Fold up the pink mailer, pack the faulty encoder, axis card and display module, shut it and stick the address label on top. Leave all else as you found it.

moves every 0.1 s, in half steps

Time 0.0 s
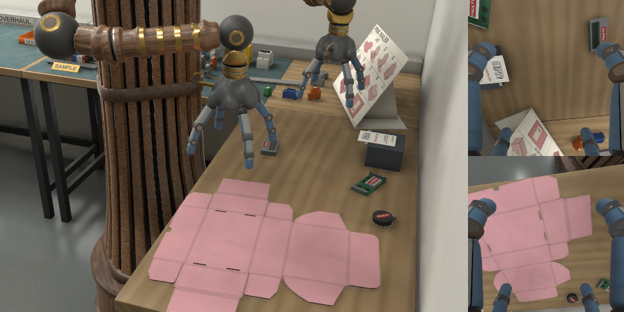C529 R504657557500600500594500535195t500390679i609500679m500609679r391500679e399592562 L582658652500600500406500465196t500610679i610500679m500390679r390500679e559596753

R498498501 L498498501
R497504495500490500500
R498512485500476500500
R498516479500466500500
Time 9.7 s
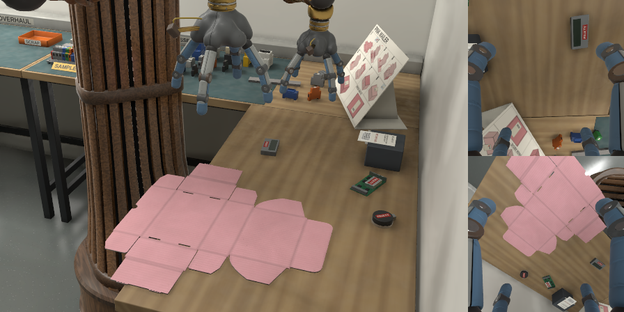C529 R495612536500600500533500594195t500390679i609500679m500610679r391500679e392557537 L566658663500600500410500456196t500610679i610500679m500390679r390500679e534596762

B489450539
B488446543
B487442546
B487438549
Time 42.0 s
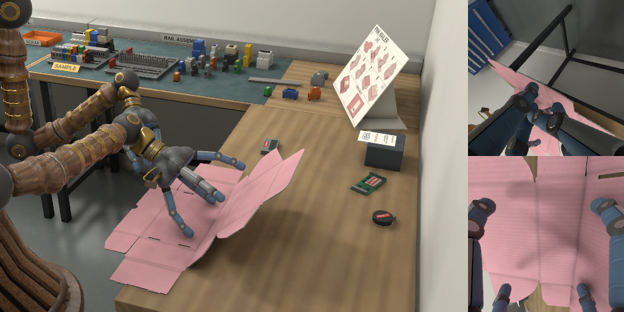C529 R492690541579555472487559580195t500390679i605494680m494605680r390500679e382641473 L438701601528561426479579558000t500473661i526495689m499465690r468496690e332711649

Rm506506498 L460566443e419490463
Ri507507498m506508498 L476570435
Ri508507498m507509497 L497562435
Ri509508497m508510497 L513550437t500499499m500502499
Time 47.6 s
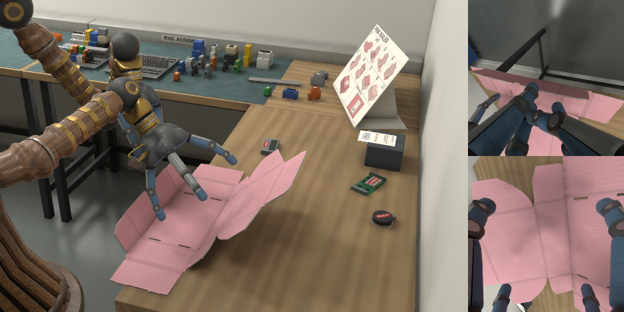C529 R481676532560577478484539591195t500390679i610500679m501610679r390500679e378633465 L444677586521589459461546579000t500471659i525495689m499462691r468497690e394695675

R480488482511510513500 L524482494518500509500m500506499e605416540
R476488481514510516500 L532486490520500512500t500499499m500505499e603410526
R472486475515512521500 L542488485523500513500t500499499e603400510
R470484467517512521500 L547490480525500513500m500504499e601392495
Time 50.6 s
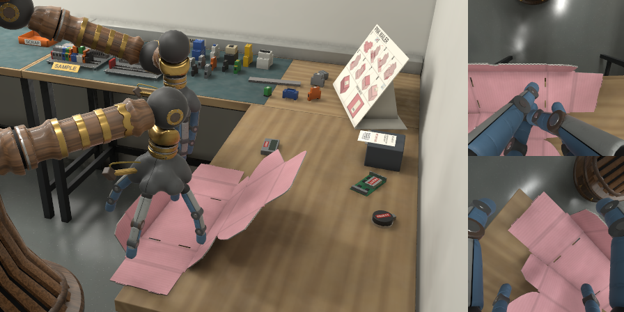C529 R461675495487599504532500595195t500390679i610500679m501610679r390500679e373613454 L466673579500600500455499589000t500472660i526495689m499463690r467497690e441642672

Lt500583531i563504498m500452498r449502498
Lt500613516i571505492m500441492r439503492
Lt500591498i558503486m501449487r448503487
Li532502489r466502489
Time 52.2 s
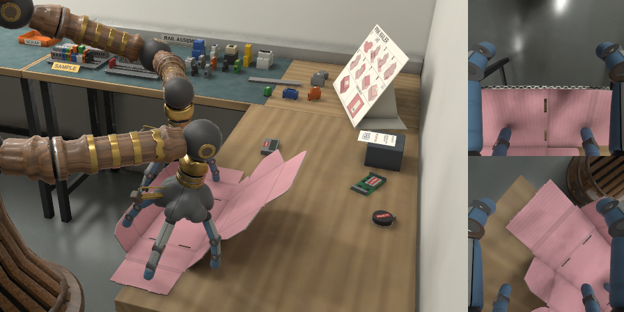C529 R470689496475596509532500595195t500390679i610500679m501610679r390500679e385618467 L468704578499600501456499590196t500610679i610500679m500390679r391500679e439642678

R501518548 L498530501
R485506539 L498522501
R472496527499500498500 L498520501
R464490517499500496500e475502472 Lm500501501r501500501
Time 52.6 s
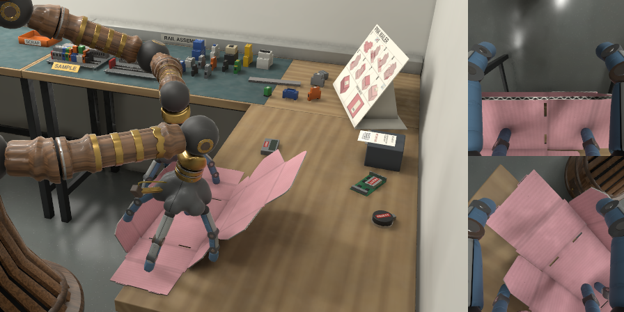C529 R467691504476597507532501595195t500390679i610500679m501610679r390500679e384621467 L468706578504600499456503590196t500610679i610500679m500389678r390500678e438644679

R460488516500500494500e468500466
R456490515498500493500r502500501 Lm500501501
R456496515498500493500 Lm500501501
R463508513497500489500
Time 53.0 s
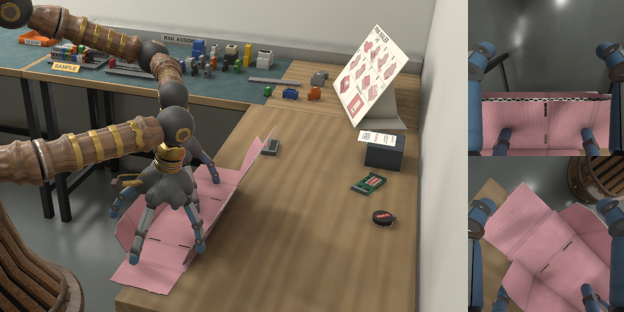C529 R459689507482598505532501595195t500390679i610500679m501610679r388500678e377622459 L468707578504600498456503590196t500610679i610500679m500390679r389500678e438644680

R472518511495500482500r504501502 Lr502499501
R481528507493502479500
R493534504493502479500 Lm500501501
R506532502496504486500e485516494 Lm500502501
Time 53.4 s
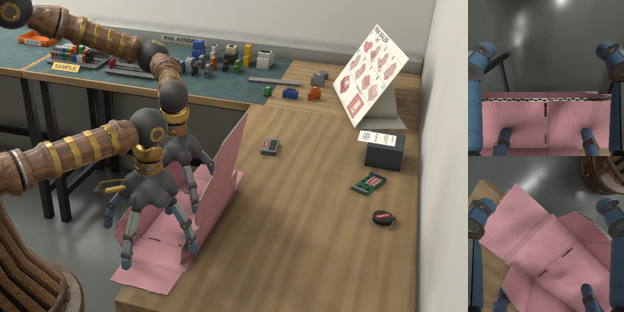C529 R455695508498600500533501594195t500390679i610500679m501610679r390500679e368627453 L468707578504600498456503590196t500610679i610500679m500390679r389500678e438644680

R514530502499508496500r503500501e504510507
R518528503500512500500
R516524509499516502500 Lr503498501
R514516516498522501500
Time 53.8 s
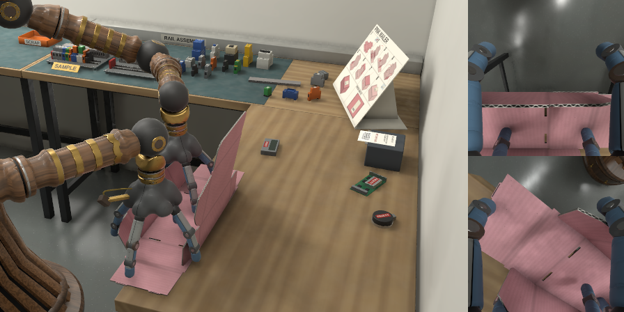C529 R459701509499600500542501591195t500390679i611499678m501610679r391500679e370629456 L468707578504600498456503590196t500610679i610500679m500390679r389501678e438644679

R512510524496530501500i498501501
R509508527496536501500r501501500 Lr503498502
R508506529497538503500i497501501 Lm499502500
R508508525497532503500
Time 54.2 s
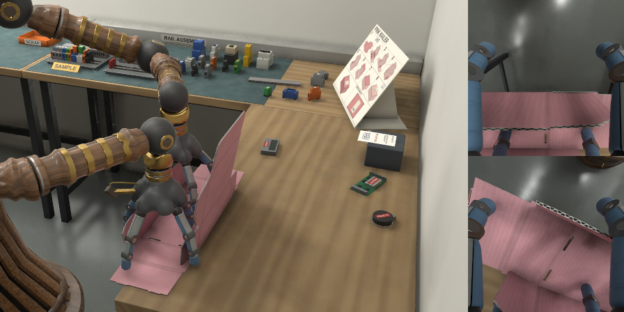C529 R461703514498600498563503577195t500390679i610499679m501610679r391500679e374632460 L468707578504600498456503590196t500610679i610500679m500390679r389500679e438644679

R506512522498526501500r501500500e521504520 Lr504498502
R504518514498516501500r501500500
R500524506i499502500r500499500
R499526502m498500500r500501500
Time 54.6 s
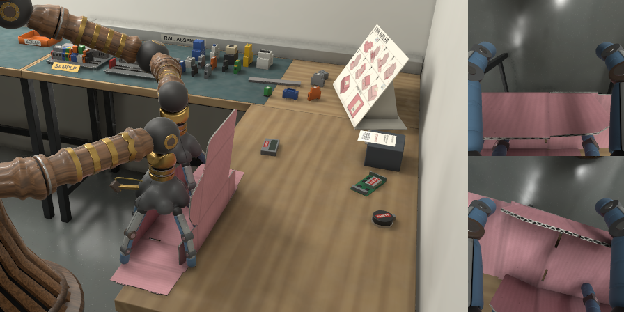C529 R462705517498600498573503569195t500390679i609500679m502609679r391500679e376633462 L468707578504600499456503590196t500610679i610500679m500389678r389500679e438644679

Lm500503502
R500520500r500500501 Lm500503502r505498501
Ri499500501m497501501
L501514502
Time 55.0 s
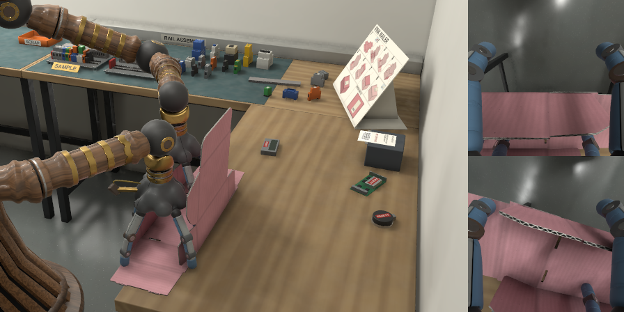C529 R462705517500600499573500569195t500390679i610501678m501609679r389500678e374634462 L468707578504600499456503590196t500610679i610500679m500389678r389500678e438644679

Rt500501500i499499501 L501494502r505498502
L503470503t500499500i499500499m499504501r505499501
Rr503501501 L513464512500510508500i499500500r502500501
Rm496500500 L527474524495524503500t500499500i499500500m500501500r499501499e504474522
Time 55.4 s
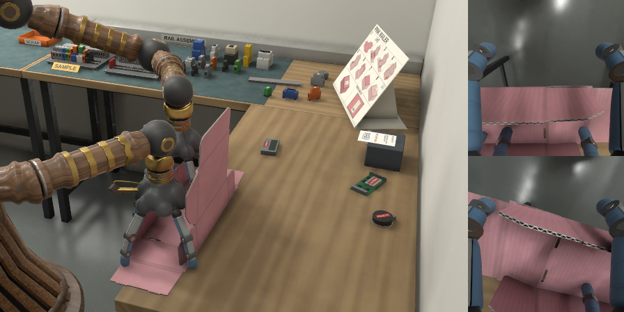C529 R462705517500600500573500569195t500389678i610500679m502610679r389500679e374634461 L469702579501600499459501591196t500609679i609500679m500393680r394499680e439642679

Ri498499501 L538484534492532500500t500499500i499500500r498501499
L542490537492534500500t500498500i498500500m500500499r500501499
Rm495499500 L542494537492536500500t500497501i496500501m500503501r503501501
Rt500502501 L542494535492536498500t500499500i499500500m500500499r501501500
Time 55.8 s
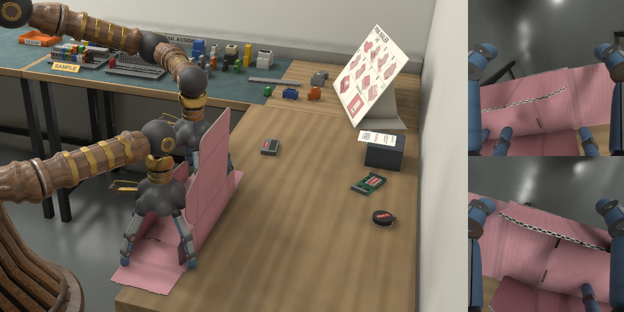C529 R462705517500600500572500569195t500390679i610500679m501610679r391500679e374634461 L478700586500600493484507598194t500607679i607500679m500394679r394500679e438638687

Rm495499500 L541496524494530498500t500499501i498500501m500502501r503500501
L538498513496526499500t500492502i487500503m500512503r513500503
L531500502498526499500t500497500i497500500m500503500r502500500
L521500498501526498500t500497499i498500499m500502499r502500499
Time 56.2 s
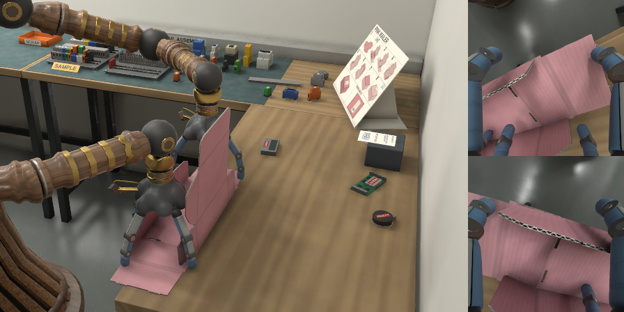C529 R462706517500600500572500569195t500390679i609500679m500611678r391500679e374634461 L486699590498599489506511599180t500601681i599500681m500401681r402500681e438636689

R500516500492502508500m495498500 L510500493501526498500i501500498m500498498r499500498e511486484
Rm495498501r501501500 L500500492500528500500t500498499m500501498e510486486
Ri500501500 L498500493500526500500t500497499i497500499m500503499r503500499
R498516501m495497502 L498498493501520498500t500495500i496500500m500504500r503500500
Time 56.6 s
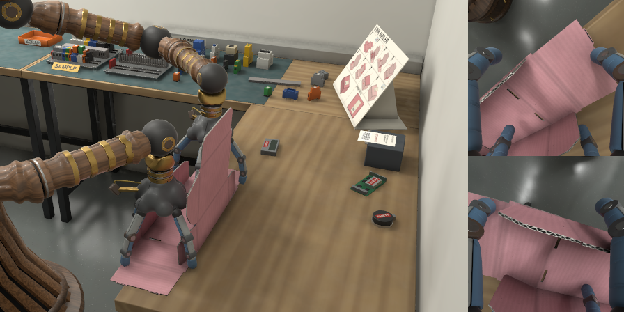C529 R462706517500600499572501569195t500390679i609499679m500611678r391500679e374634461 L487699588497599490526510596179t500600679i599500679m500401679r401500679e440634687

Rt500502500 L497500495500512500500t500496501i495500501m500505501r505500501
Rr501500500 L499500498t500501500i499500500m500501500r501500500
Lt500499501i496500501m500504501r504500501
Rt500502501m496496502 Lt500491502i485500502m500515502r515500502
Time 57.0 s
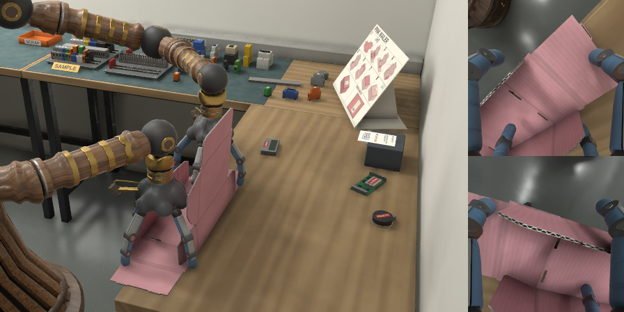C529 R462706517500600500572500569195t500391678i610500679m500611678r391500679e374634461 L487699587496599490531511594174t500598679i595500680m500404679r405500680e440633686

Lt500482502i474500502m500526502r525500502
R498516499r500500501 Lt500476501i465500500m500535500r534500500
L500502500t500504498i510500498m500490498r490500498
Rm496496502 Li522500497r478500497
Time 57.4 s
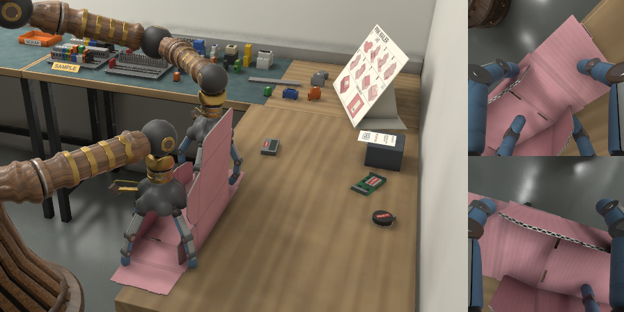C529 R462705517500600500572500569195t500391679i610500679m500611679r390500679e374634461 L487699587496599490531511594126t500577681i569500681m500432681r430500681e440634686

Rm496495502 L498500499i531500496r470500496
Li513500497r481500495
Li502500499r488500496
Rt500501501 Lt500501500i497500501r494500498
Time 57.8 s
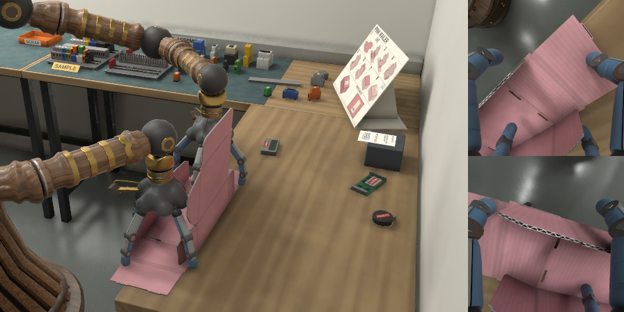C529 R462705517500600500572500569195t500391679i610500679m500611679r389500679e374634461 L487700587496599490531511594166t500593679i597500678m500407679r400500677e440634686

Rr502500501 Li497500501r499500500
Lt500498500i497500501m500501500r504500502
Rt500501500m496495502 Li496500500m500503500r511500503
Rm496494502 L500500500501502498500r511500502
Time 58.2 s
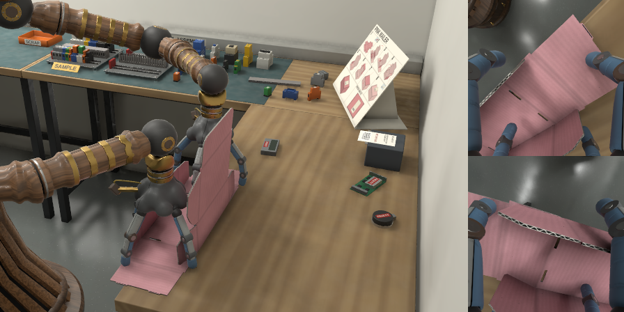C529 R462705517500600499572500569195t500391679i610500679m500611679r390500679e374634461 L487700587496599490531511594165t500592679i593500679m500408679r400500678e440634686

hold
Rr502501500 L500500500t500501500i497500500m500503500r504500501
Lt500494501i487500501m500513501r512500502
Ri500500499m497494502 Lt500486501i477500501m500523501r522500502
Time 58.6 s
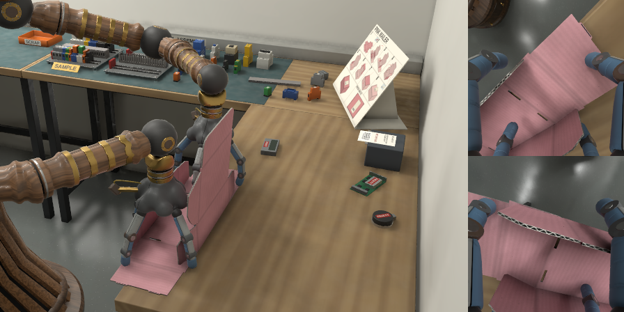C529 R462705517500600499572500569195t500390679i610500679m500610679r391500679e374634461 L487700587497599490532511594159t500591679i588500679m500412679r410500679e440634686

Lt500500499i503500500m500497500r500500499
Lt500505499r492500498
Li517500499r485500498
Rm497493502 Li507500499r490500499
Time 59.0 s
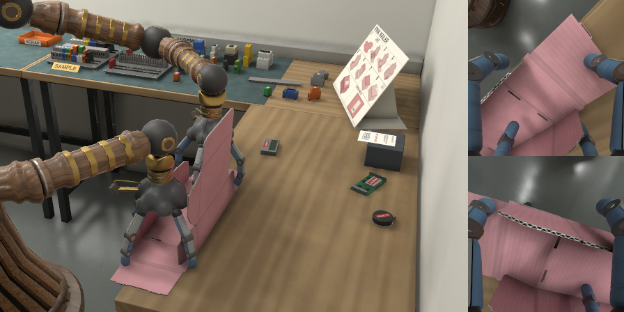C529 R462706517500600499573500569195t500390679i610500678m500610678r391500679e374634461 L487700587497599490532510594159t500590679i589500679m500412680r410500679e440634686

Ri500500501 Lr494500499
Rr500501500 Li499500500
Ri499501501m497493503 Lr499500500
Ri498501501 Lt500498500m500501500r502500501
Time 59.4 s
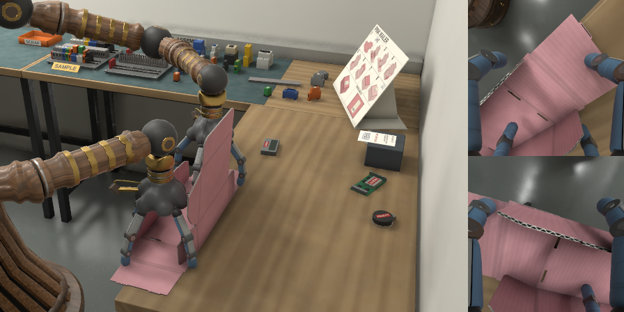C529 R462706518500600499573501569195t500390679i611500678m500611678r390500678e374634461 L487700587497599490532510594161t500590679i591500679m500410679r405500678e440634686

Rr500500501 Li498500500r505500501
L500500500t500491501i488500501m500512501r515500502
Ri498500501m497492503 Lt500483501i475500501m500524501r527500502
Rm497492504 Lt500477500i466500499m500534499r535500500
